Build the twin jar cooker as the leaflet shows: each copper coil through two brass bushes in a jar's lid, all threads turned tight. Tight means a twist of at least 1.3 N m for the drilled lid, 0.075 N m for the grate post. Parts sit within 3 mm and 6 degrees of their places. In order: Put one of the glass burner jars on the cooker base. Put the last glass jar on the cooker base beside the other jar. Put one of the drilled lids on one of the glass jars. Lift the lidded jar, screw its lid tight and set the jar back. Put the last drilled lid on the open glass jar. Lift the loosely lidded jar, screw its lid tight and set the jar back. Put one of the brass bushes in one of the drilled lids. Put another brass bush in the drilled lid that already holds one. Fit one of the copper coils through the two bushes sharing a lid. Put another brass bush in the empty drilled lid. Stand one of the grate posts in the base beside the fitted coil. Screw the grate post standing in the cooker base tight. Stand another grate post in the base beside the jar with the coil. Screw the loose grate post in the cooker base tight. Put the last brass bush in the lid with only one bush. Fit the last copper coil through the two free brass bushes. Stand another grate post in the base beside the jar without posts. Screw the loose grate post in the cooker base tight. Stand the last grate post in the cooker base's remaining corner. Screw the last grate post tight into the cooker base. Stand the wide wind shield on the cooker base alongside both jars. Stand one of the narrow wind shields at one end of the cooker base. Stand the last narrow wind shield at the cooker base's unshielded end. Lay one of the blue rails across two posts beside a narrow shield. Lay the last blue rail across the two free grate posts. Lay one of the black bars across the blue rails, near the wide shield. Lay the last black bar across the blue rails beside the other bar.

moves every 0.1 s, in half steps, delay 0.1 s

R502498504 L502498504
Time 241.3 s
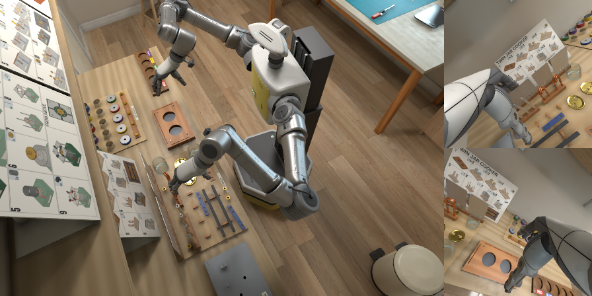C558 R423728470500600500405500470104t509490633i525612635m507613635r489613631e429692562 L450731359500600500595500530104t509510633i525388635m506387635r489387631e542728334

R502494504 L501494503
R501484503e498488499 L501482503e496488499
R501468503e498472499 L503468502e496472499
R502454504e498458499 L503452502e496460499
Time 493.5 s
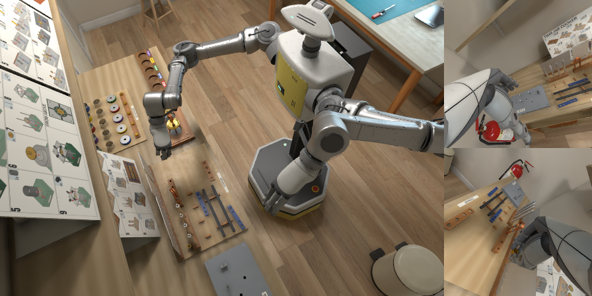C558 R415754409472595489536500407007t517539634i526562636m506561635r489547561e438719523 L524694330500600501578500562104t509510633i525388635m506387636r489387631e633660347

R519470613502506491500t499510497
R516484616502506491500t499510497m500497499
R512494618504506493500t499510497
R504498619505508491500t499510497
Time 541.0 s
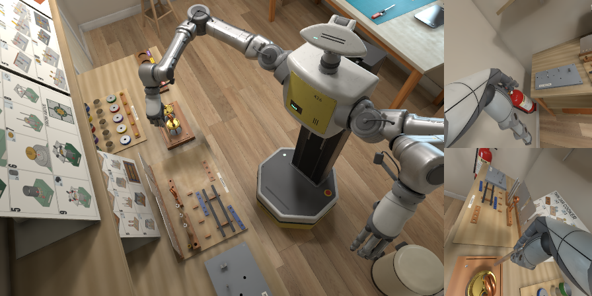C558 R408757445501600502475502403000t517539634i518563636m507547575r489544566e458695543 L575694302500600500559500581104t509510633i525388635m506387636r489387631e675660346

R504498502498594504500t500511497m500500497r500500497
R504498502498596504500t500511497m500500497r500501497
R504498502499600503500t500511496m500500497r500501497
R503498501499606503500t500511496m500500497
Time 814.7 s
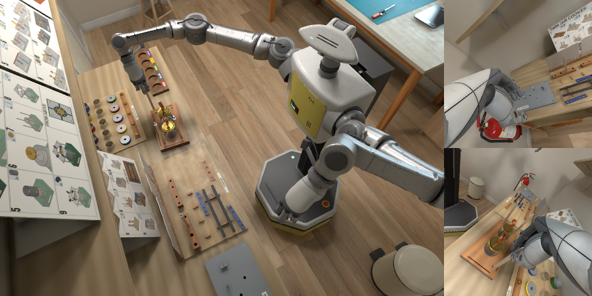C558 R384751492500600500541500409003t517540633i525557635m506560635r489547560e455695523 L530702320500600500577500564035t514475634i526423636m507423635r489457571e633669306

Rt497514495
Rt497514495
R504498498t497514495
R505498497t497514495
Rt497514495
Rt497514495
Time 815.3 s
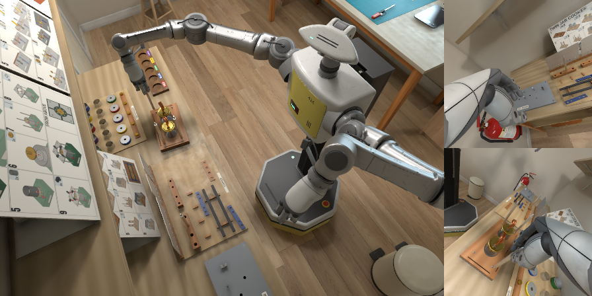C558 R384751492500600500541500409003t517540634i525557635m506560635r489547560e455695524 L529702320500600500577500564035t514475634i526423636m507423635r489457571e633669306

Rt496514495
Rt496513495
R504506501497500497500t496513495e492504482
R504514501496500496500t496514495
R503518500496500496500t496514495
R503516500t496514495
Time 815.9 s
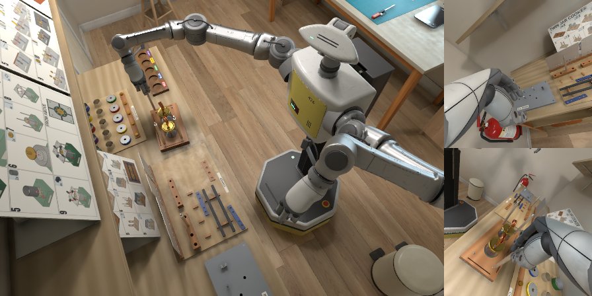C558 R384753492502600498541497409003t517540633i525557635m506560635r489547560e454696522 L530702320500600500577500564035t514475634i526423636m507423635r489457571e633669306

Rt496513495
R504500501t496513495
Rt496513495
Rt496514495
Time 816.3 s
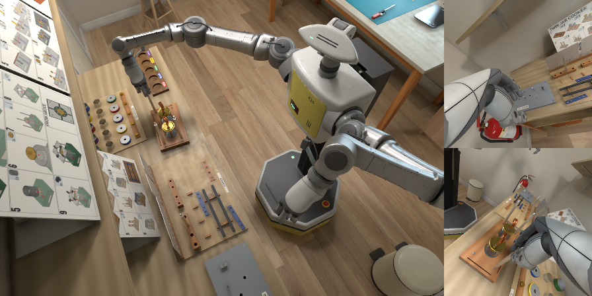C558 R384755492503600497541496409003t517540633i525557635m506560635r489547560e454697521 L529702320500600500577500564035t514475634i526423636m507423635r489457571e633669306

Rt495514495
R504500498t495513495
Rt495513495
R504500498t495513495
R504500498t495513495
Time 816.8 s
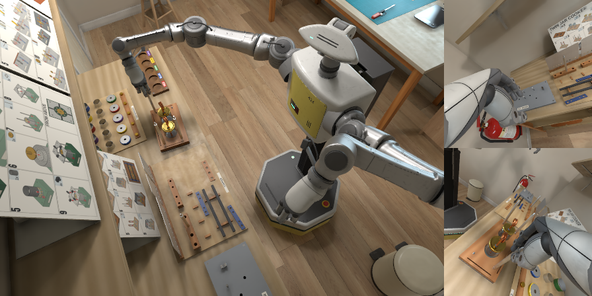C558 R384755492503600497541497409003t517540633i525557635m506560635r489547560e454697521 L529702320500600500577500564035t514475634i526423636m507423635r489457571e633669306

R504502498t495513495
Rt495513495
R504500501t495514495
R504500501t495514495
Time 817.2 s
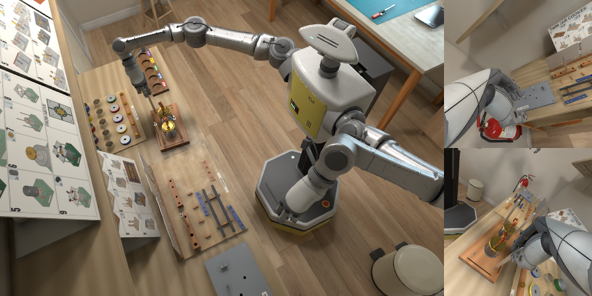C558 R384756492503600497541497409003t517540633i525557635m506560635r489547560e454698522 L529702320500600500577500564035t514475634i526423636m507423635r489457571e633669306

Rt494513495
Rt494513495
Rt494513495
Rt494514495
Rt494514495
R503500500t494513495
Rt494513495
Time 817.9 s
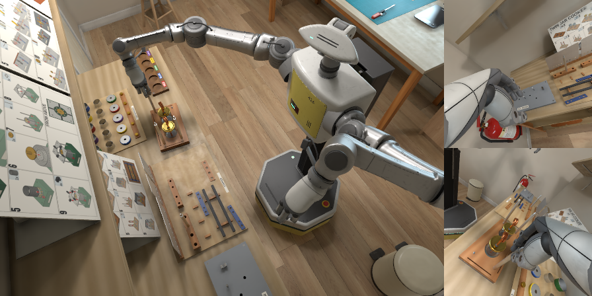C558 R384756492503600497541497409003t517540633i525557635m506560635r489547560e454698522 L529702320500600500577500564035t514475634i526423636m507423635r489457571e633669306

R503502500t494513495
R506502500t494513495
R506504500t494513495
R504502501t494513495
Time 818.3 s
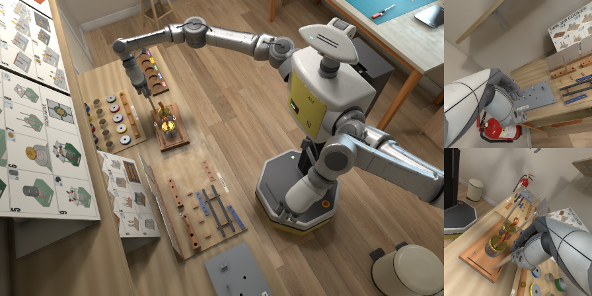C558 R384757492503600497541497409003t517539633i525557635m506559635r489547560e454698522 L529702320500600500577500564035t514475634i526423636m507423635r489457571e633669306

Rt494515495i499495498
Rt494515495
Rt494515495
Rt494515495
R504500498501500501500t494515495m500494497
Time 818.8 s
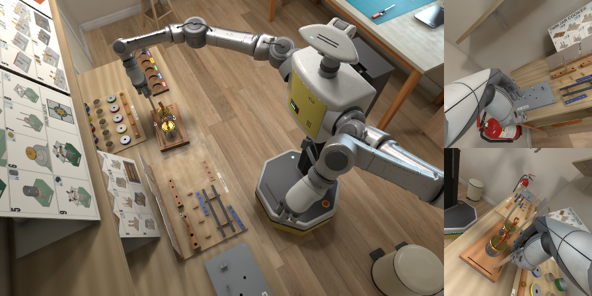C558 R384757492503600497541497409003t517538633i525556635m506559634r489547560e454698522 L529702320500600500577500564035t514475634i526423636m507423635r489457571e633669306

R501500499503502503500t494515495
R501502499506512505500t494515495i499496498
R501502499504546504500t494515495
R501502501503580503500t494515495e554460599
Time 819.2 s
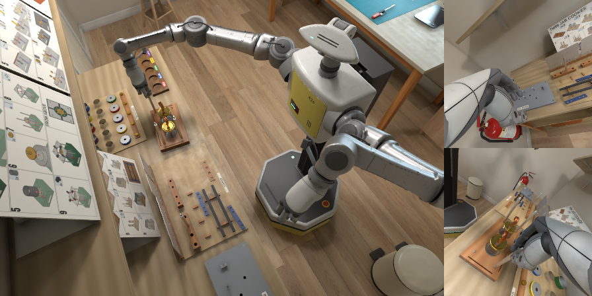C558 R384757492501600500538499408003t517539633i525556635m507559634r489547560e455698524 L530702320500600500577500564035t514475634i526423636m507423635r489457571e633669306

R502500501499600502500t494515495
R501500501499604501500t494515495
R501502501499600501500t494514495
R501502501497594503500t494514495e548452545
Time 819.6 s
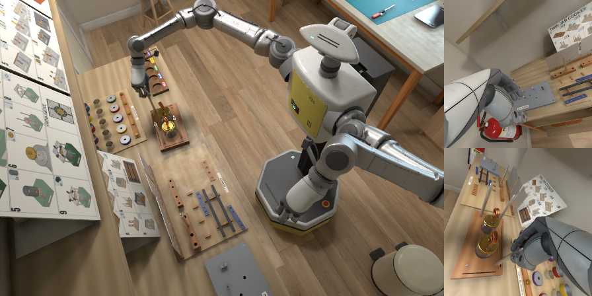C558 R384757492501600502468502405003t517539633i526556635m507560634r489547560e470687546 L530702320500600500577500564035t514475634i526423636m507423635r489457571e633670305

R501502501497586503500t494514495
R501502501499578501500t494514495
R501502501499574501500t494514495e514474505
R503502500500574503500t494514495m500492497e507496507
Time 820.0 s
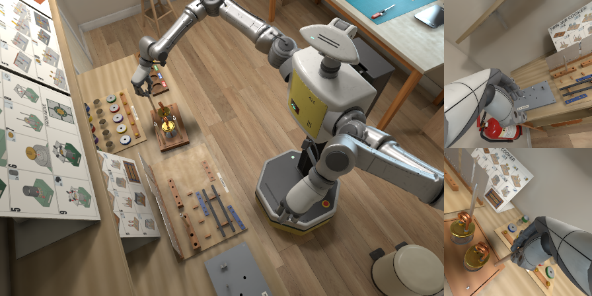C558 R384757492501600501421501439003t517539633i526556635m507560634r489547560e475679550 L530702320500600500577500564035t514475634i526423636m507423635r489457571e633670305

R503502500500580503500t494514495
R501502501500586503500t494514495
R501502501500594500500t494514495
R501502501500602500500t494514495
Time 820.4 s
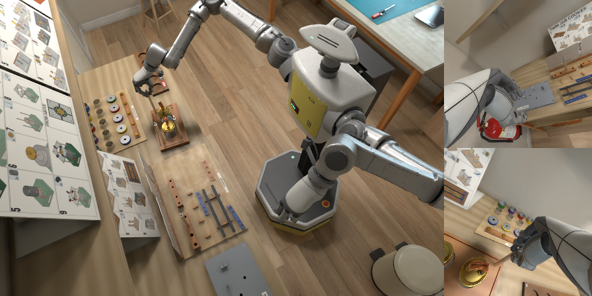C558 R384757492501600500401501484003t517539633i526557635m507560635r489547560e475680551 L530702320500600500577500564035t514475634i526423636m507423635r489457571e633670305

R501502501501606501500t494514495
R501502501503606500500t494514495
R501502501503606500500t494514495
R501502501501606499500t494514495e446504407
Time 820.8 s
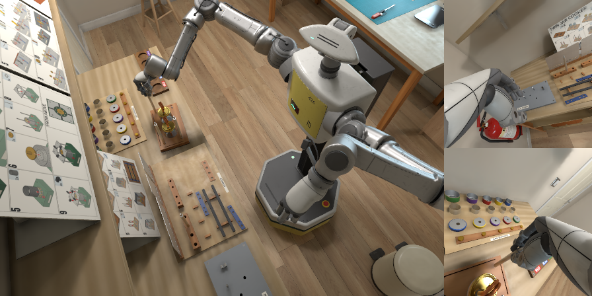C558 R384757492500600499416501554003t517539633i526557635m507560635r489547560e467681540 L530702320500600500577500564035t514475634i526423636m507423635r489457571e633670305

R504502501501606499500t494514495
R504500501503594497500t494514495e459502405
R504496501504556498500t494514495m499492496
R504492501503520500500t494514495
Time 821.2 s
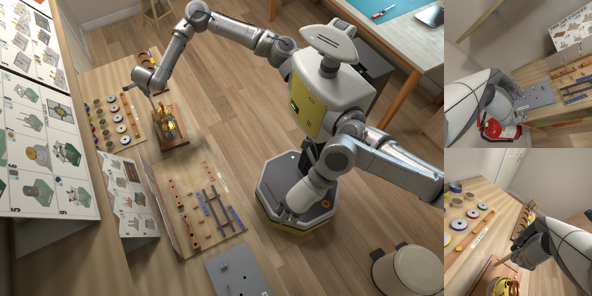C558 R384757492500600499477501597003t517539633i526557635m507560635r489547560e457681521 L529702320500600500577500564035t514475634i526423636m507423635r489457571e633669306

Rt494514495
Rt494514495
Rt494514495
Rt494514495
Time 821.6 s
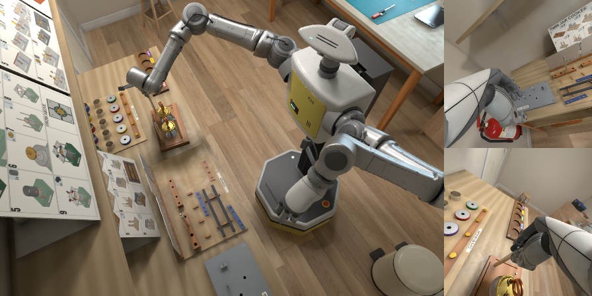C558 R384757492500600500480500598003t517540633i526557635m507560635r489547560e457681520 L529702320500600500577500564035t514475634i526423636m507423635r489457571e633669306

R504494501t496509497i499496499m500494497
R504498501500498500500t499502500i500499500m500499500
R504502501500484500500t500499500i500501500m500501500
R503502503500446500500
R503502503500414500500t500499500m500501500e533490569
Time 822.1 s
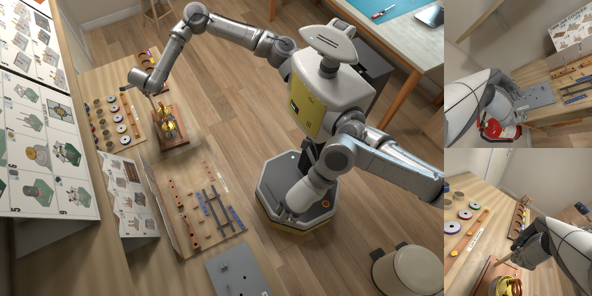C558 R384757492500600500465500594006t517538634i526559635m507561635r489547560e458681524 L529702320500600500577500564035t514475634i526423636m507423635r489457571e633669306

R503500503500398500500t500499500i500501500m500501500
R503498503499394499500t499497500i500503500m500504500
R503498503497394500500t499496500i499504499m500505500
R503498503497394500500t500498500m500503500e551500575
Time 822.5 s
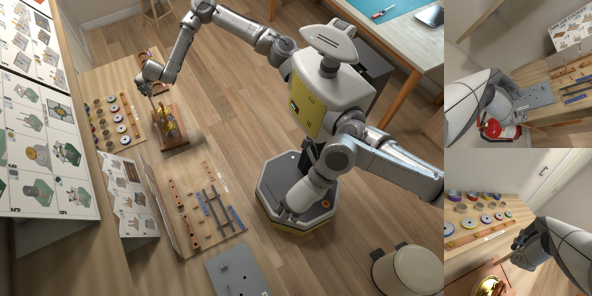C558 R384758492501600501412501547013t516535634i526562635m507565635r489547560e468681541 L530702320500600500577500564035t514475634i526423636m507423635r489457571e633669306

R503498503499394501500i500503500m500502500r500499503
R501496501499396501500i500504500r500499505
R502496504497404500500m500501500r500499506
R500496503496412502500t500499500i500502500r500499506
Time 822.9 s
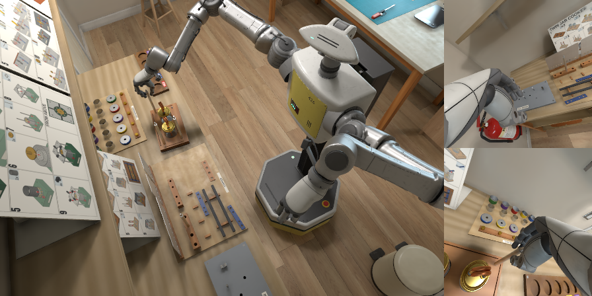C558 R384758492501600502403502477016t516534634i525566635m507567635r489546565e475681551 L530702320500600500577500564035t514475634i526423636m507423635r489457571e633670305

R500496503496418502500i500501501r500498505
R500496503499424501500t500499501r500498504
R499494501499426501500e482524490
R500494500500420500500e472554489
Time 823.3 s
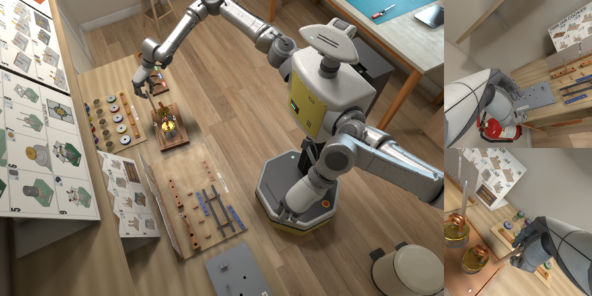C558 R384758492500600501429501429018t516533634i526567636m507567635r489543571e475682551 L530702320500600500577500564035t514475634i526423636m507423635r489457571e633670305

R503496500499410499500
R503498500499404499500
R501496499499398499500
R501498499500394497500
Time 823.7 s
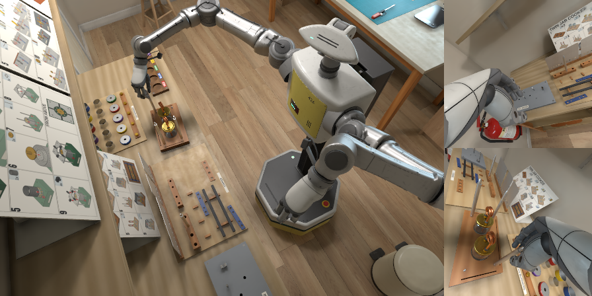C558 R384758492499600501487501401018t516533635i525567636m507567635r489543571e466693543 L529702320500600500577500564035t514475634i526423636m507423635r489457571e633670305

R503498497500394497500
R505498497500420497500
R507498498500460497500
hold
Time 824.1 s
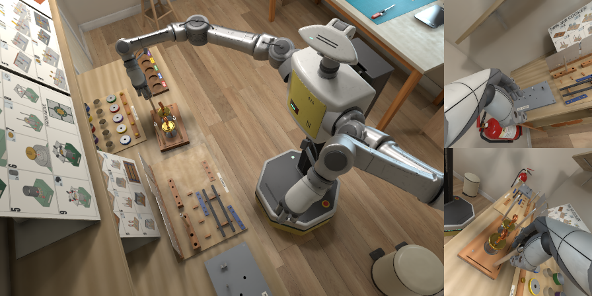C558 R384758491500600499541499409018t516533635i525567636m507567635r489543571e455700526 L529702320500600500577500564035t514475634i526423636m507423635r489457571e633670305

hold
hold
hold
hold
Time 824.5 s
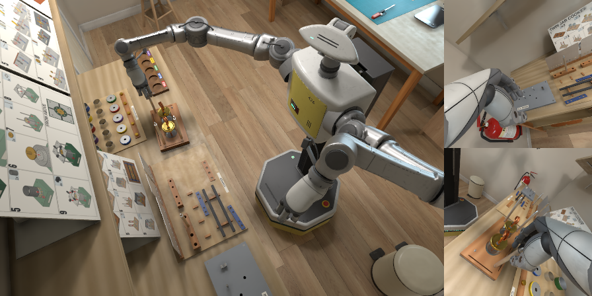C558 R384757492500600499541499409018t516533635i525567636m507567635r489543571e455700525 L530702320500600500577500564035t514475634i526423636m507423635r489457571e633670306

R500500500
R500498500501500501500
hold
hold
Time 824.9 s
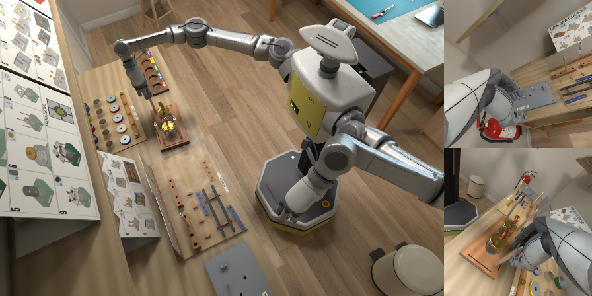C558 R383758492500600500541500409018t516533635i525567636m507567635r489543571e455700524 L529702320500600500577500564035t514475634i526423636m507423635r489457571e633670305

hold
R504498501500502500500t501503500i500497500m500498500
R506498502500506500500t501506500i500494500m500495500
R506498502500508500500t501506500i500494500
R504496501500508500500t501505500i500494500m500495500
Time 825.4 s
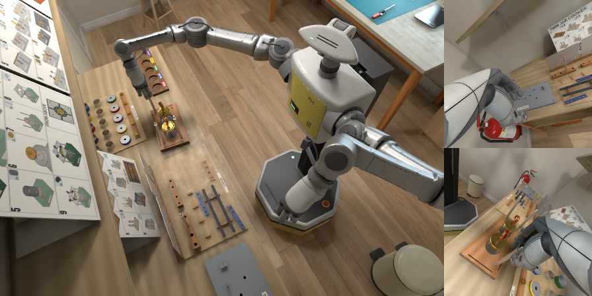C558 R384758492500600500539500408012t516536635i526564636m507565635r489543571e455700525 L529702320500600500577500564035t514475634i526423636m507423635r489457571e633670305

R503496500500508500500t500500499i500494499m500495500
R504498498499506501500i500496499m500495500
R504498498499506501500t501507498m500499499e502494504
R501498501500514500500t502514497i499496499m500499499r500500498
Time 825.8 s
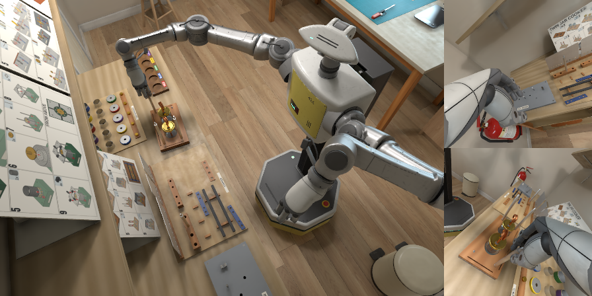C558 R384758492500600500534500406006t516536634i526559636m507559636r489543571e457699528 L529702320500600500577500564035t514475634i526423636m507423635r489457571e633670305

R501496501500550500500t502515496i499496498m500498498r500500497
R503498500500588500500t501513496i498495498r500500497
R504496501499610502500t501512496r500500497e572452603
R504496501499614502500t501512496i498492497m499496498r500500497
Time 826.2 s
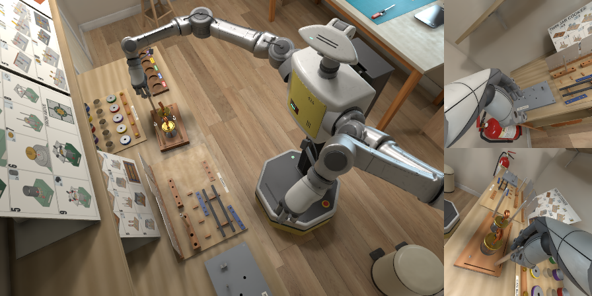C558 R384758492501600502492502400004t517540634i526560636m507560635r489543568e466693544 L529702320500600500577500564035t514475634i526423636m507423635r489457571e633669306

R504496498497602503500t501514496i498491497m499495498r500500497e554444553
R503496497499588504500t501514495r500501497
R503496497499580504500t501514495r500501497
R503498497500578503500t501515495r500501497
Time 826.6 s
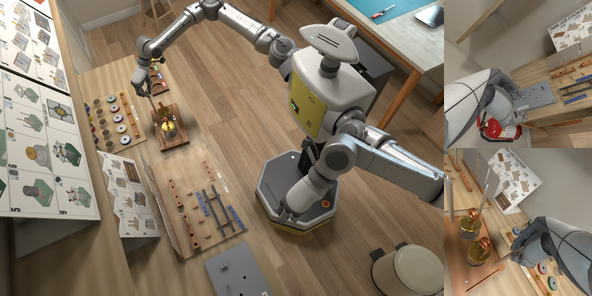C558 R384758492501600501435502424003t517540634i526560636m506559635r489544564e474685551 L530702320500600500577500564035t514475634i526423636m507423635r489457571e633670305

R503498500499578501500t501515495r500501498
R501498499500584503500t501515495e495496493
R501498499500596503500t501514495i498491496r500501499
R500496497503608503500t501514495i498492497r500501499
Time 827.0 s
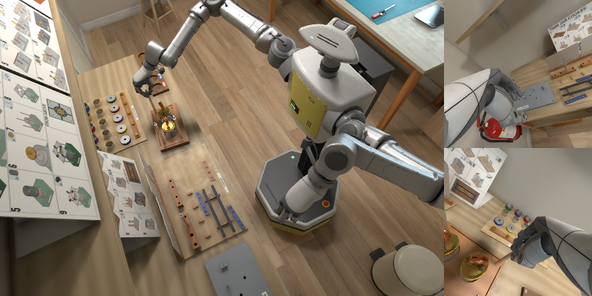C558 R384758492502600500404502471002t517541634i526560636m506559635r489545561e476683553 L530702320500600500577500564035t514475634i526423636m507423635r489457571e633670305

R499496499503614503500t501514495e451502441
R499496499503616503500t501514495m500496498
R500496500503616500500t501514495e439500409
R499496501503616500500t501515495
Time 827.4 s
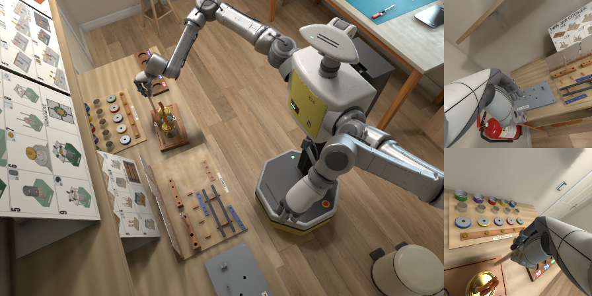C558 R384758492500600499412501547002t517541634i527559636m506559635r489546560e468683543 L530702320500600500577500564035t514475634i526423636m507423635r489457571e633669305

R499496501504616498500t501515495e442508393
R501496501504602498500t501515495
R501496501504562498500t501515495
Rt501515495
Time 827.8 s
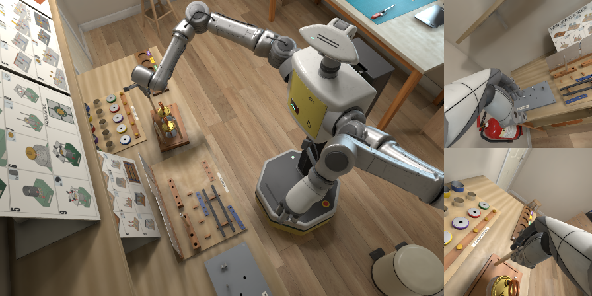C558 R384758491500600499476501597002t517541634i527559636m506559634r489546560e457685523 L529702319500600500577500564035t514475634i526423636m507423635r489457571e633669306

Rt501514495
Rt501515495
Rt501514495
R500496503500498500500t500508497i498497498m501500499r500499503
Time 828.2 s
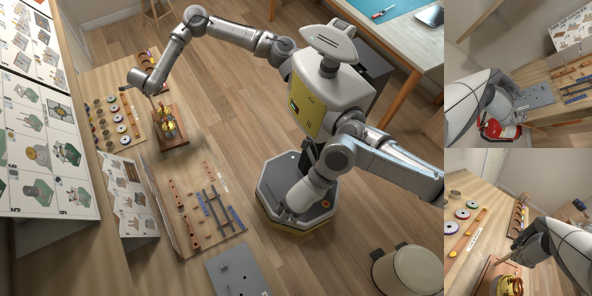C558 R384758492500600499480501598002t517541634i527559636m506559634r489546560e456685522 L530702320500600500577500564035t514475634i526423636m507423635r489457571e633669306

R500496503500484500500t499498499i500504499m501506500r500497507
R502496504500446500500t499493500i500508500m501508501r500498507
R502496504500414500500t499493500i500507500m500507501r500499506e534488567
R504498504500398500500m500504501r500500505
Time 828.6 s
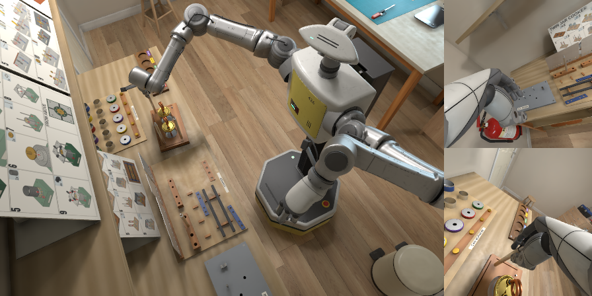C558 R384758492500600500465500594010t516538634i526564635m507564635r489544567e458685526 L529702320500600500577500564035t514475634i526423636m507423635r489457571e633669306

R504498501499394501500t500499500
R503498500499394501500e550498579
R501498501499394501500
R501498501497394500500
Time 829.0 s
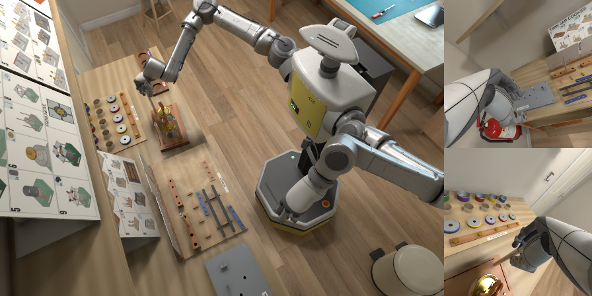C558 R384758492501600501408500538019t516533634i526568635m507568636r489544571e470683546 L530702320500600500577500564035t514475634i526423636m507423635r489457571e633669306

R503496503497396500500
R503496503497404500500e526494528
R500496503496408502500
R499496501497416500500
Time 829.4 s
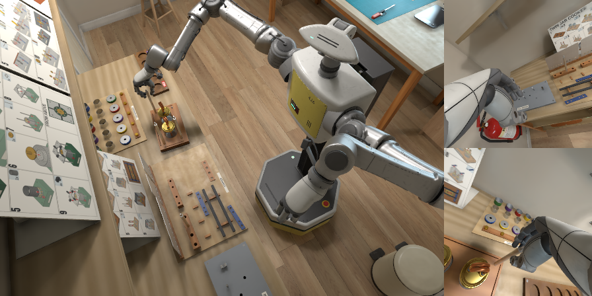C558 R384758492501600501405502469018t516534634i526568635m507568636r489544571e476682553 L530702320500600500577500564035t514475634i526423636m507423635r489457571e633669306

R499496501499422501500
R499496499499424501500e482530490
R500496500500418500500e472556486
R503498500499408499500
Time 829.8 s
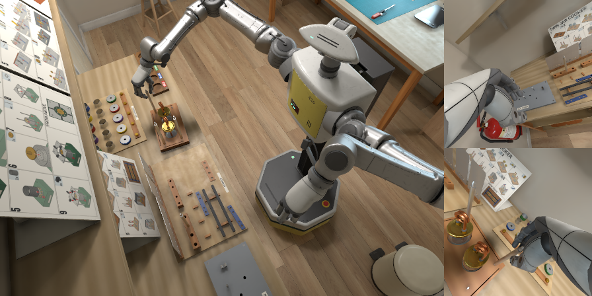C558 R384758492500600501431501428018t516534634i526568635m507568636r489544571e475684552 L530702320500600500577500564035t514475634i526423636m507423635r489457571e633669306

R504496498497402497500
R503496497497396497500
R503498497500394497500m500499500
R503498497500398497500
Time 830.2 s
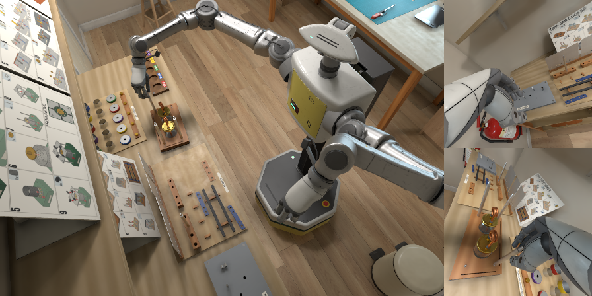C558 R384757492499600500501500400018t516534634i526568635m507568636r489544571e461698538 L530702320500600500577500564035t514475634i526423636m507423635r489457571e633669306

R505498497500428497500
hold
hold
hold
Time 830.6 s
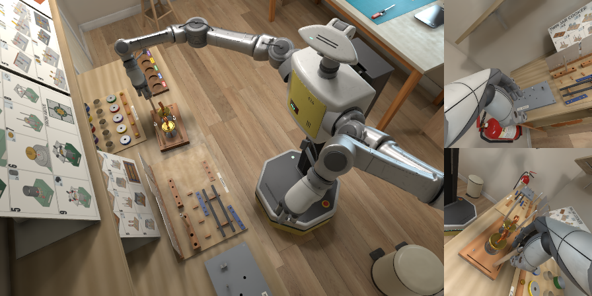C558 R384758492500600499541499409018t516534634i526568635m507567636r489544571e455701526 L529702320500600500577500564035t514475634i526423636m507423635r489457571e633669306

hold
hold
Rt500502500i500498500m500497500
R501498499501504501500t501504500i500496500m500494500
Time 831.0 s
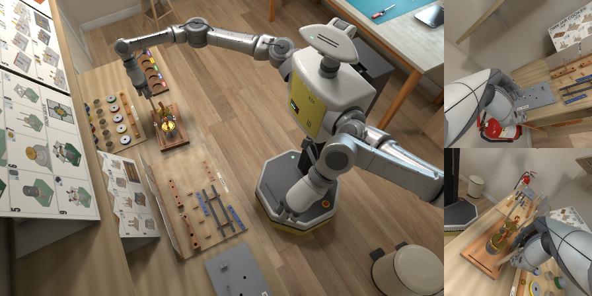C558 R384758492500600500541500409018t516534634i526568635m507567636r489544571e455701525 L530702320500600500577500564035t514475634i526423636m507423635r489457571e633669306

R503498500501508501500i500496500
R504498501500508500500t501504500i500495500m500494499
R504498501500508500500t500499500i500495500m500494500
R503498500500508500500i500495500m500495500
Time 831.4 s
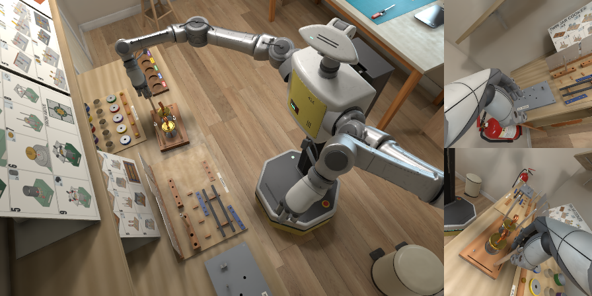C558 R384758492500600500537500407008t516537634i526562635m507560635r489544571e456701527 L530702320500600500577500564035t514475634i526423636m507423635r489457571e633669306

R503498500500508500500i499495500m500501500
R503498500500514500500i499495500
R501498501499548501500t500506499i499498499m500496498r500500499e532482558
R502498504499588501500t501511498i499497498m499492498r500500497
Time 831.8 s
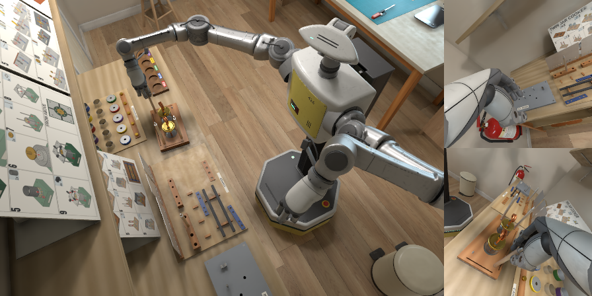C558 R384758491500600501527501404008t516535634i526558636m507560636r489544571e459699533 L529702320500600500577500564035t514475634i526423636m507423635r489457571e633669306

R503498505499612501500t501513496i499496497m499492497
R503496503499614501500t501511496i498493497r500500497e567444581
R503496500497602503500t501511496i498491496r500500497
R504496498497590503500t500511496i497490496r500500497
